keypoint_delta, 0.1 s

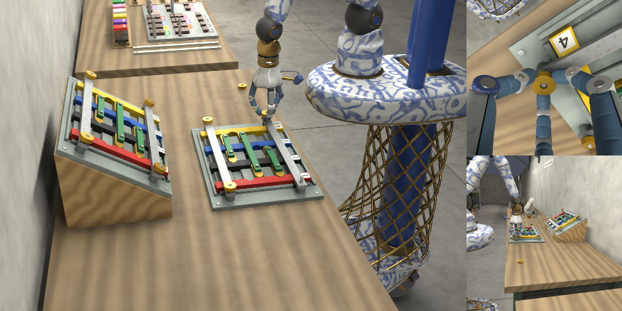R 99 726 1492, 1 100 -1, -77 0 -64, 23, tips 0 -19 146, 16 10 146, -18 9 146. Base. Camera 784, 0 51 86, 100 0 0

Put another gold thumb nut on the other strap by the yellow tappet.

R501501496497500479507501525t500516492i482488490m519489490 B500500500
